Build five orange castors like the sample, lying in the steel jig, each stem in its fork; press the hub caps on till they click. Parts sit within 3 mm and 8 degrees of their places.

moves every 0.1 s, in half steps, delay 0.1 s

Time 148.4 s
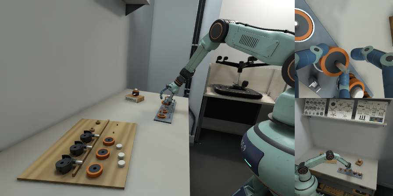C517 R539577506450585515484474595044t500465647i518510643m471518646e588467433

R502504504502500501500
R500500500
hold
R500502500
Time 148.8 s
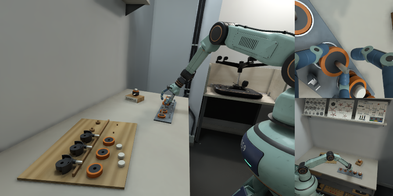C517 R540577507449585515484473595044t500465647i518510643m471518646e589467434

R500512500497500501500
R503522499
R504528500497500501500
R503530499
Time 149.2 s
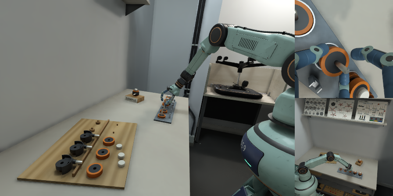C517 R540581506449585514484475595044t500465647i518510643m471518646e589471435

R501528498499500502500
R500520500
hold
R500502500
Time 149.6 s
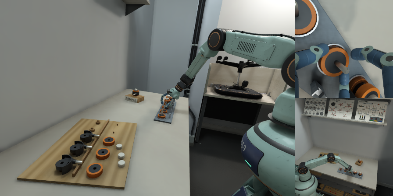C517 R540586506448585513484475596044t500465647i518510643m471518646e589475436

hold
Rm507488497
R500502500t500508498m506493498
Rt500503499m502497499
R500500500t500499500i501501500m499500500
Rt500496500i503502500m497501500
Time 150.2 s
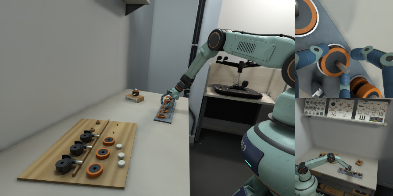C517 R541586506448585513484475596044t500465647i518510643m471519646e589475436

Rt500495500i505503500m495502500
R500494500t500489500i516509502m489504500
R500486500t500492500i516509503m487505500
R499474502t500497500i513508503m494502500
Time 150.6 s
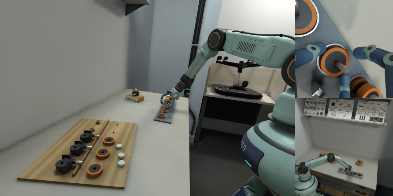C517 R541585506448585513484475596062t500456647i527516644m464522646e589473436

R500468500i507504502m499500501
R501478498
R500492500i502501500m502499500
hold
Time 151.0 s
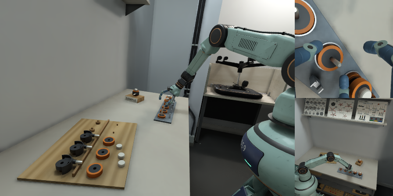C517 R541580506448585513484475596073t500455647i537521647m461523647e589470435

hold
R497486498t500505500i496497500m504497500
R494470491
R482456472t500505500m504497500
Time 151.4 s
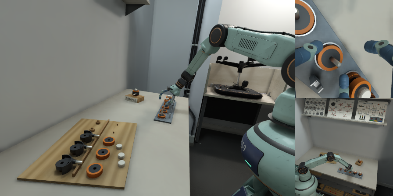C517 R540578506448585513484475596068t500458647i536521647m463521646e589467434

R469450449499500497500i496498499m504498499
R456458428502496494500t500507498i492496498m508496498
R447472413501492491500t500501500i499500500m501500500
R443486408502492489500i502501501
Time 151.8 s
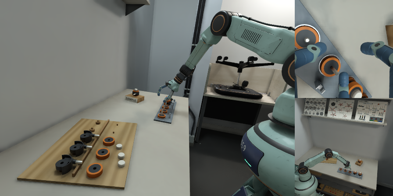C517 R532569493450586513482475595055t500464646i530517645m470518645e583453425

R441494407502492489500
R441498407499492490500
R443500408499494490500
R443500408502492489500
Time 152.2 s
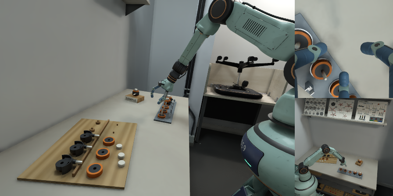C517 R520567473456589512475475594060t500462647i533519647m468519646e573446414

R441500407502492489500
R443500408501492491500
R443500408501492491500
R443500408502492489500
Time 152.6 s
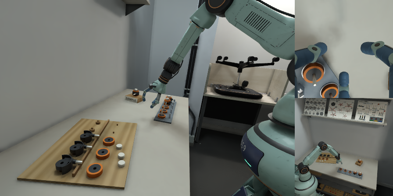C517 R507567452462592511467476591060t500462647i533519647m467519646e564442402

R443498408502494489500
R441498407501494491500
R443500408501492491500
R443500408502492489500
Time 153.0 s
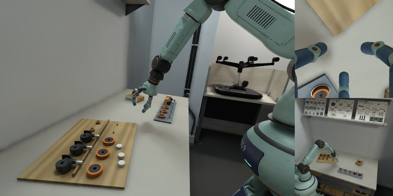C517 R496567434468594511462477589060t500462647i533519647m467519646e558441393

R441500407502494489500
R441500407501494491500
R441500407501492491500
R443500408501492491500
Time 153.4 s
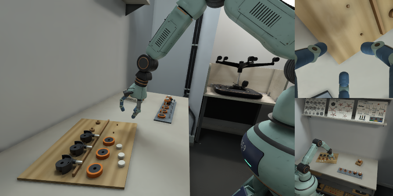C517 R481567411476596511454479586060t500462647i533519647m467519646e549443379

R443500408502494489500
R443500408502494489500
R441500407501492491500
R443500408501492491500
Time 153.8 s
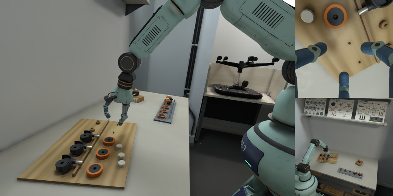C517 R470567393482598512449481584060t500462647i533519647m467519646e543447370

R441500407501492491500
R441502407501492491500
R441502407501492491500
R443502408503492492500
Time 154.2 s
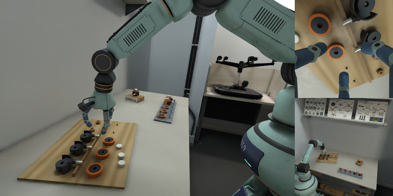C517 R456567370490599512442484580060t500462647i533519647m467519646e534460356

R443504408503494492500
R444510414500494493500
R450514422500496496500
R465516447501498498500
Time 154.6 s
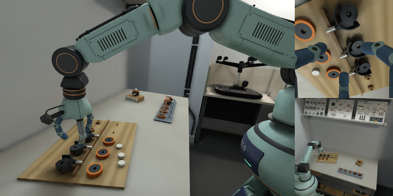C517 R444569351495599513437487577060t500462647i533519647m467519646e528480346

R482516472
R492510490
hold
hold
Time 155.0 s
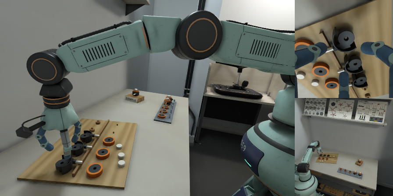C517 R440571345496599513437487577060t500462647i533519647m467519646e527487343

hold
hold
R498508499
R498520499
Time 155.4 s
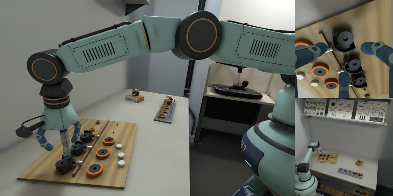C517 R440571345496599513437487577060t500462647i533519647m467519646e527487344

R498536499
R498546499
R498548499
R498540499
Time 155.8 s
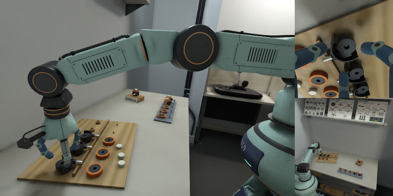C517 R440581344496599513437487577060t500462647i533519647m467519646e526496343

R500530500
R500522500
R500512500
hold
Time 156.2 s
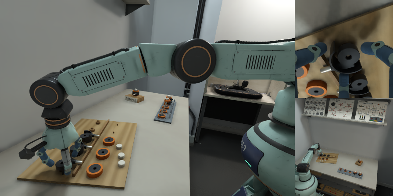C517 R440586344496599513437487577060t500462647i533519647m467519646e526501343

hold
hold
Rt500511500i490494500m509494500
Rt500505499i494497499m506497499
Rt500504500i497498500m503498500
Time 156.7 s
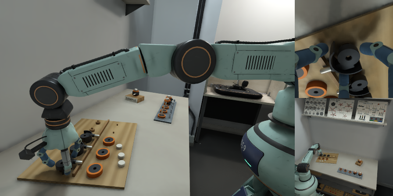C517 R440586344496599513437487577049t500468647i528516647m472516646e526501343

Rt500503499i497498499m502499499
Rt500511497i487493496m512493496
Rt500518494i478488491m521488492
Rt500520493i475486488m525486489
hold
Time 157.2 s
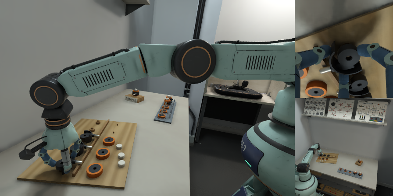C517 R440586344496599513437487577045t500470646i527515646m473515646e526501343

R500492500
R499480502i476486488
R503460507
R512440515
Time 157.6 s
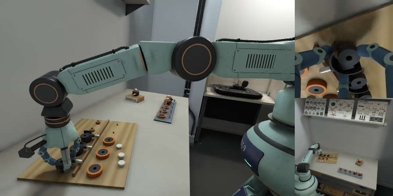C517 R440583345496599513437487577044t500471646i526515646m473515646e526495343

R528438535500502500500
R551462564
R567482581498504499500
R571490586498506499500
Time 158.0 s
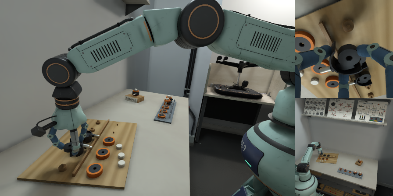C517 R448573355495599513438487577044t500471646i526515646m473515646e530471351

R571494586501506498500
R569496585501506498500
R568498587501506498500
R568498587501506498500
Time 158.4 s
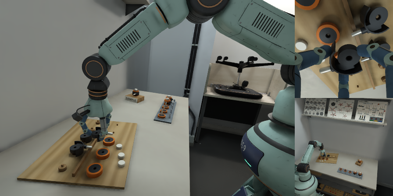C517 R463572374496599513442487580044t500471646i526515646m473515646e536457361

R568496587
R568496587500504500500
R568498587500506500500t500518492m525488489
R569498585499506497500
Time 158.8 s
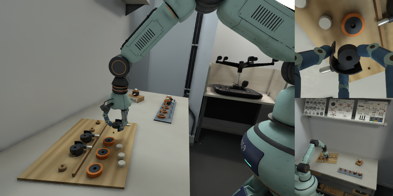C517 R478571393496599513444487582044t500471646i526515646m473515646e542449371

R569496585499506497500
R566496586501506498500
R568498587501506498500
R567498584500506500500
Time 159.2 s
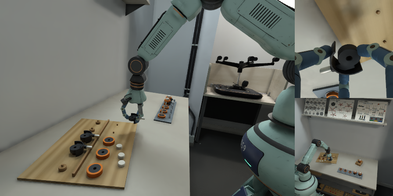C517 R493571412497599513448487584044t500471646i526515646m474516646e549444382

R568498587500506500500
R566496586501506498500
R567496584501506498500
R568498587502504501500
